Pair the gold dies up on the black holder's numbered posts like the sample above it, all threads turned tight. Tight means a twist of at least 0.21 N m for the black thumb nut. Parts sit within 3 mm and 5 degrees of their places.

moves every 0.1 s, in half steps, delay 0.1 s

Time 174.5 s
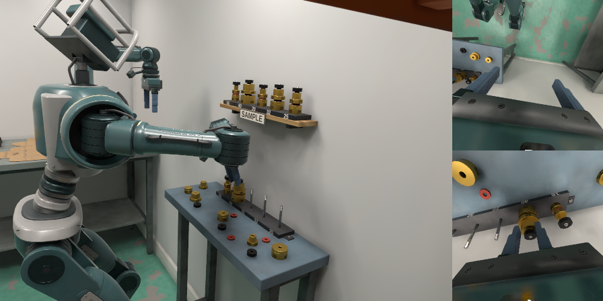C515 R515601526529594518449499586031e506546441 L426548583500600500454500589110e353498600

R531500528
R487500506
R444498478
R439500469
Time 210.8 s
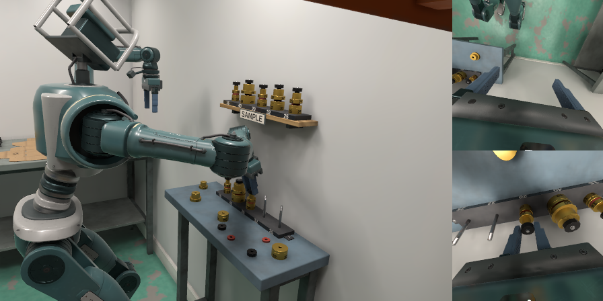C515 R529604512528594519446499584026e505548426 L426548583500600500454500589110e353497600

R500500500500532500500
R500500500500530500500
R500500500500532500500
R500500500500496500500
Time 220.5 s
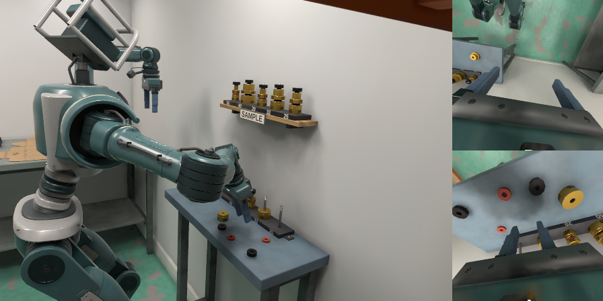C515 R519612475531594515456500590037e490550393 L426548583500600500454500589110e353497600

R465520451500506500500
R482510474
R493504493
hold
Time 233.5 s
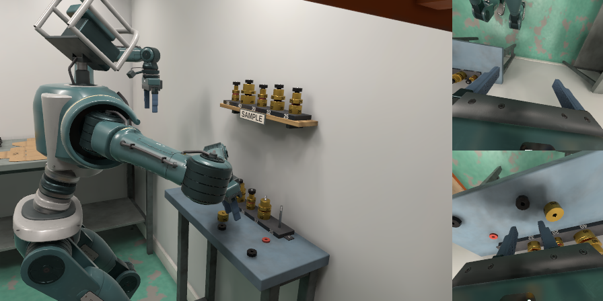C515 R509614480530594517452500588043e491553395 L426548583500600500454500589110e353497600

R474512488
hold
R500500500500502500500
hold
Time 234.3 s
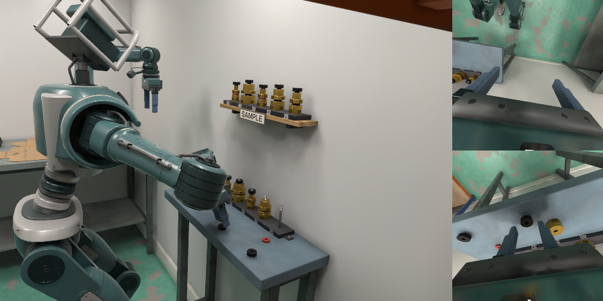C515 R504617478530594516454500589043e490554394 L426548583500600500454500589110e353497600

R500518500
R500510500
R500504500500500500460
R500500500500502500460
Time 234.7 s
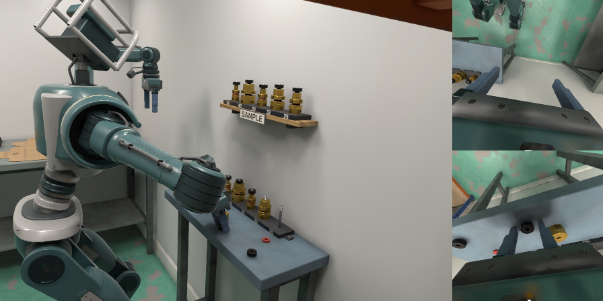C515 R504621478530594517453500588043e490555394 L426548583500600500454500589110e353497600

R500500500500502500460
hold
hold
hold
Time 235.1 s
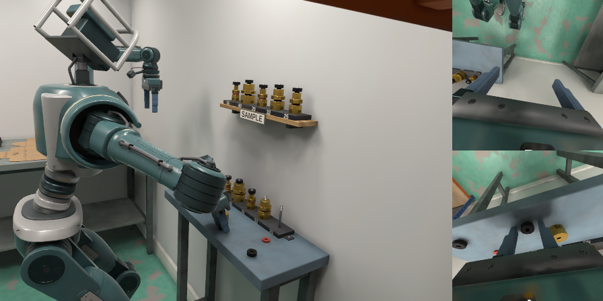C515 R504621478530594516454500589043e490555394 L426548583500600500454500589110e353497600

R500500500500500500464
hold
hold
R508468505e506480501
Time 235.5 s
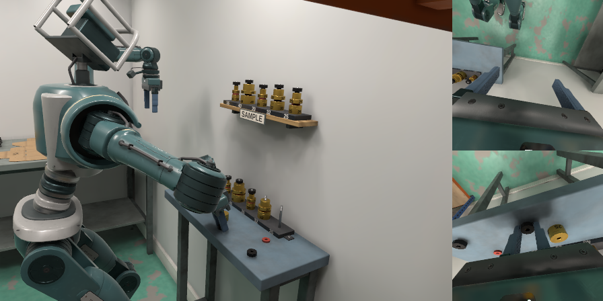C515 R504621478530594516454500589026e490555394 L426548583500600500454500589110e353497600

R522436512
R545426527500498500500
R566432539500496500500
R579438548500496500500
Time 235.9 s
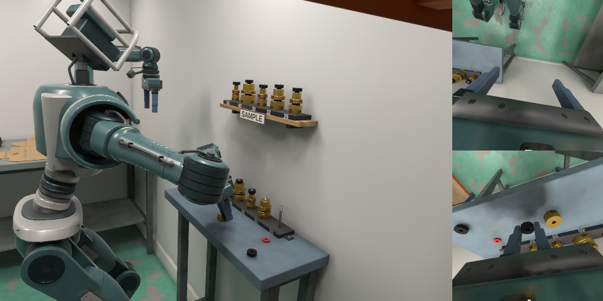C515 R511609481530594517453500588026e494550398 L426548583500600500454500589110e353497600

R582440548500496500500
R584444549500496500500
R584454545500496500500
R577480533
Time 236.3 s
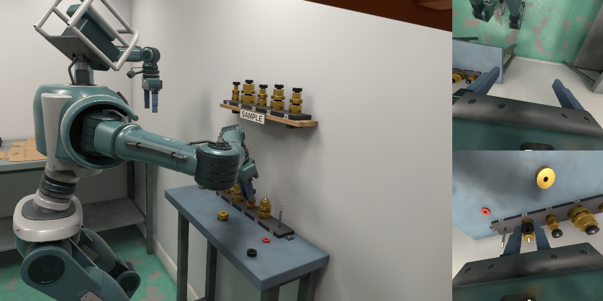C515 R526598490529594517450499587026e498547406 L426548583500600500454500589110e353497600

R564504520501498497500
R539512509
hold
hold
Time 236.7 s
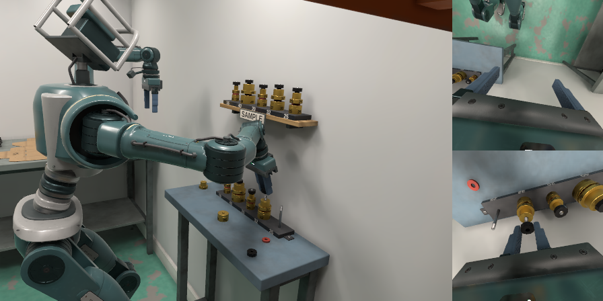C515 R539597496529594518449500586026e501547413 L426548583500600500454500589110e353497600

hold
hold
hold
R500508500
R502516499
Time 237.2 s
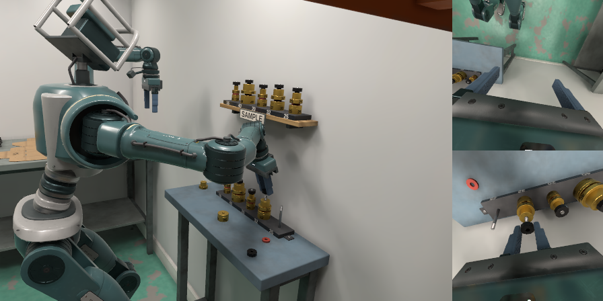C515 R539597496529594518449500586026e501547413 L426548583500600500454500589110e353497600

R502522499
R500522500
R500514500
R500504500
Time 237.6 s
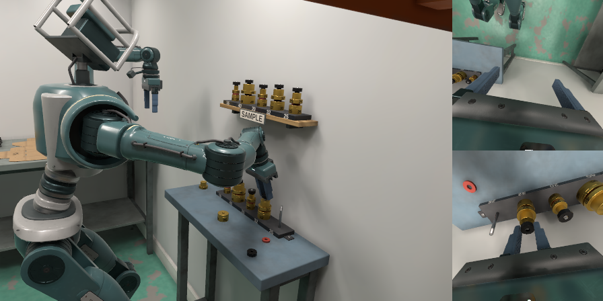C515 R539601496529594518449500586026e501549413 L426548583500600500454500589110e353497600

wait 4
R502502499
hold
hold
R502502499500500500510
R502502499500500500504
hold
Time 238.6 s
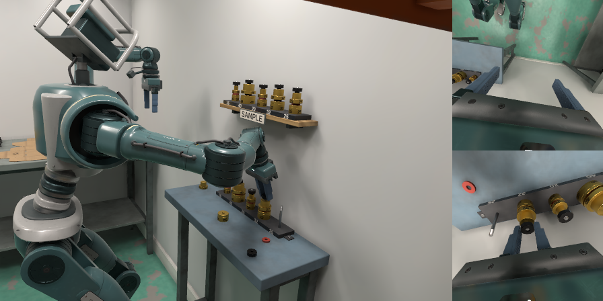C515 R539602495529594518449499586035e501549413 L426548583500600500454500589110e353497600

hold
R508500502
R526504508
R527504514
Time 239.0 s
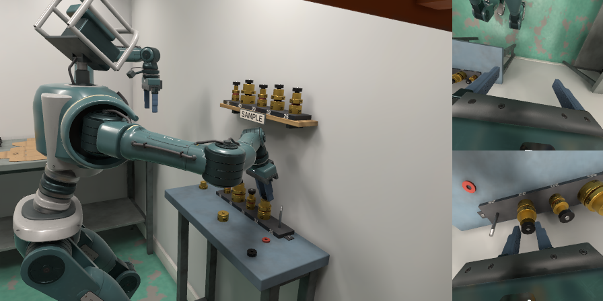C515 R540602496529594518449499586031e502549414 L426548583500600500454500589110e353497600

R514504515
R482502502
R446500477
R442500463
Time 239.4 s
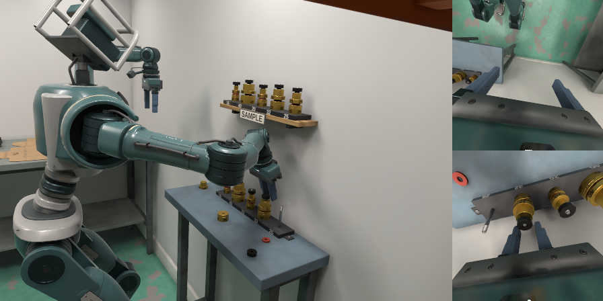C515 R542602498529594518449499586031e502550416 L426548583500600500454500589110e353497600

R471500471
R516500495
R554500523e514494534
R559500534
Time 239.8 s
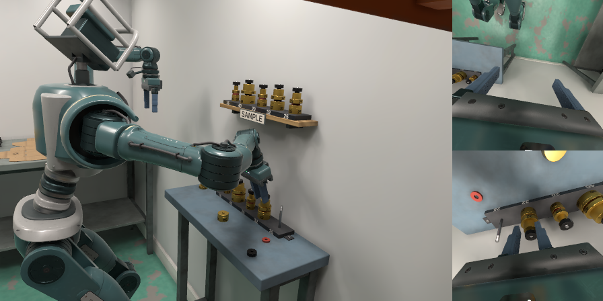C515 R536602493529594518449499586031e500549410 L425548583500600500454500589110e353497600

R533500527
R489500505
R447498479
R443500465
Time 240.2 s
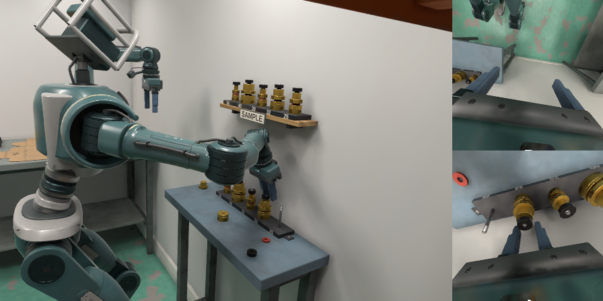C515 R542602498529594518449499586030e502549416 L426548583500600500454500589110e353497600

R469500469
R515500493
R554500523
R560500536
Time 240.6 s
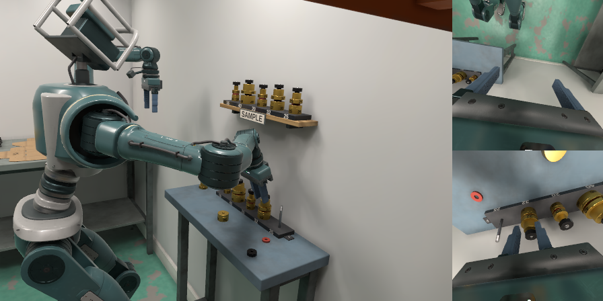C515 R537602494529594518448499586031e501549412 L425548583500600500454500589110e353497600

R533500527
R488500503
R446500477
R443500465
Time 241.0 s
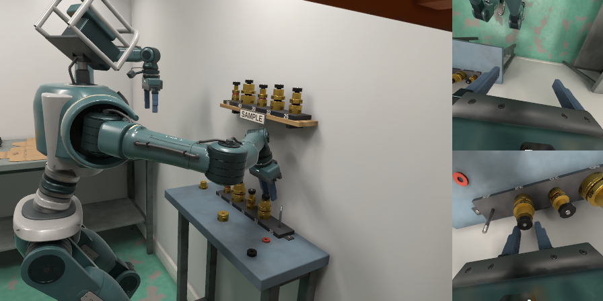C515 R542602498529594518449499586030e502549416 L426548583500600500454500589110e353497600

R471500471
R516500495
R554502523
R559500534
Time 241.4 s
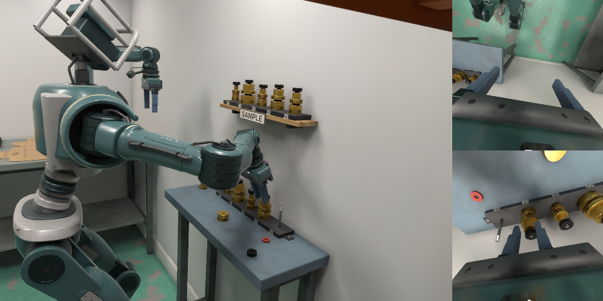C515 R536602493529594518449499586031e500549410 L426548583500600500454500589110e353497600

R533500527
R489500505
R447500479
R443500465
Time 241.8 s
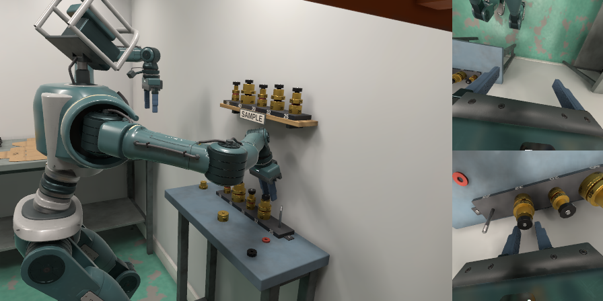C515 R540602497529594518449499586030e501549413 L426548583500600500454500589110e353497600

R471500471
R515500493
R554500523
R560500536
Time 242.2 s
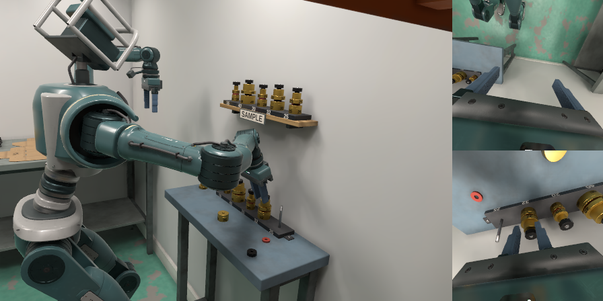C515 R537602494529594518448499586031e501549412 L425548583500600500454500589110e353497600

R533500527
R489500505e502492503
R447498479
R443498465
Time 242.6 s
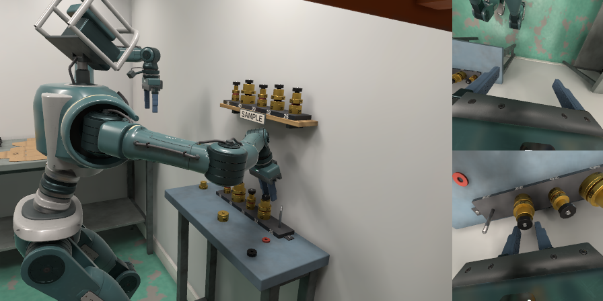C515 R540602497529594518449500586030e501549413 L426548583499600500454500589110e353497600

R469500472
R515500493
R556500522
R559500534
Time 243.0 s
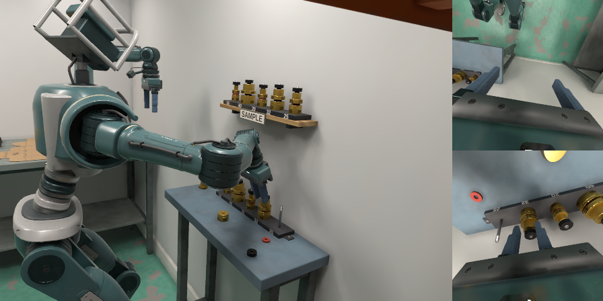C515 R536602493529594518449499586031e500548410 L426548583500600500454500589110e353497600

R533498527
R487498506
R447498479
R441502468
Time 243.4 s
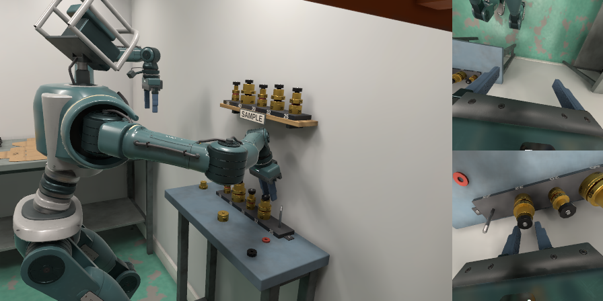C515 R540602497529594518449500586030e501549413 L426548583500600500454500589110e353497600

R463502483
R488500496
hold
R500500500
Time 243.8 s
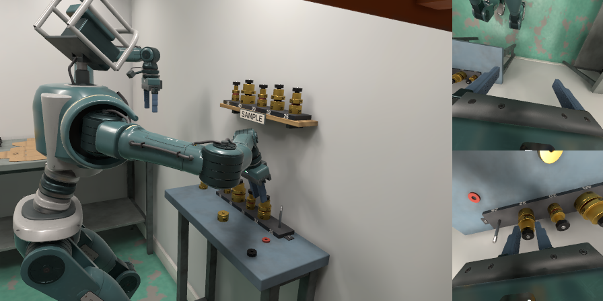C515 R534602494529594518449500586030e500549410 L426548583500600500454500589110e353497600

R502500496
R508500490
R527500498
R554500523
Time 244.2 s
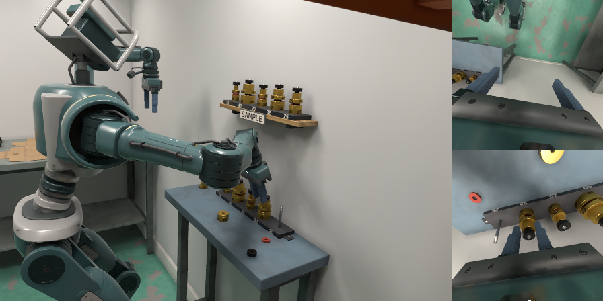C515 R535602492529594518449499586030e500549410 L426548583500600500454500589110e353497600

R557500535
R534500528
R487500506
R444500478500500500500
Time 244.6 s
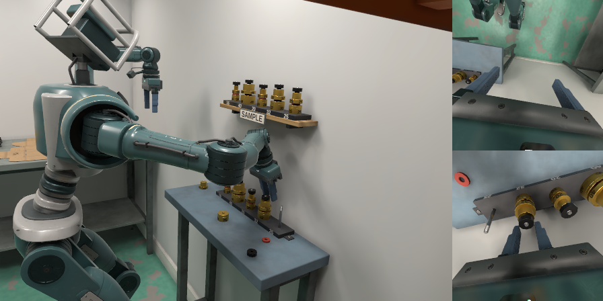C515 R543602498529594518449499586030e502549416 L426548584500600500454500589110e353497600

R446502470499494503500
R489500490498486501500
R519500507500482500500
R517500508500482500500
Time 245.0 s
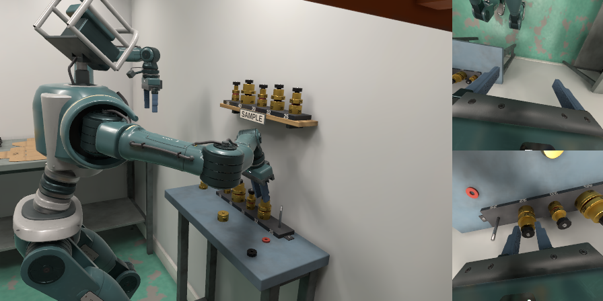C515 R537602495528594519443500582030e501549412 L426548583500600500454500589110e353497600

R506500501500486500500
hold
hold
hold
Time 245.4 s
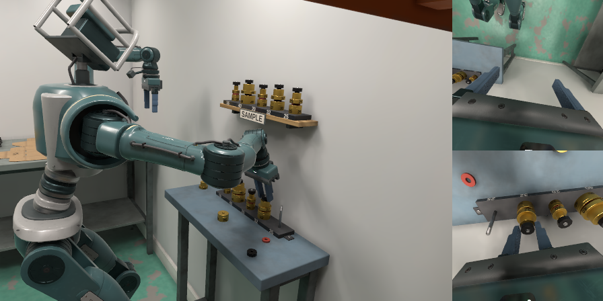C515 R539602495526594522437499578030e501549412 L426548583500600500454500589110e353497600

R499500498500500500470
hold
hold
hold
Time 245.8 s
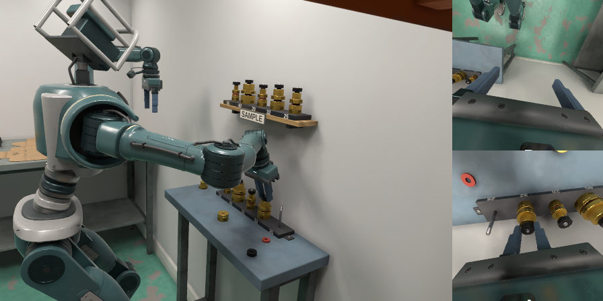C515 R539602495526594522437499578026e501549411 L426548583500600500454500589110e353497600

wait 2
R500500500500512500500
R500500500500526500500
R500500500500530500500
R499500498500530500500
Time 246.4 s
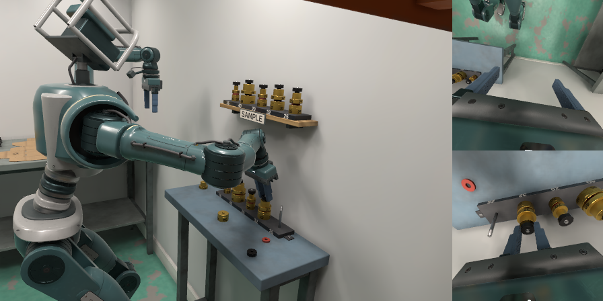C515 R539602495528594519446499584026e501549412 L426548583500600500454500589110e353497600

R500500500500498500500
hold
hold
hold
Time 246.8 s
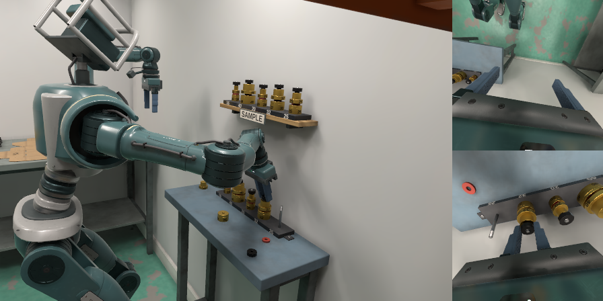C515 R539602495529594518448499585026e501549413 L426548583500600500454500589110e353497600

hold
R500500500500498500510
hold
hold
hold
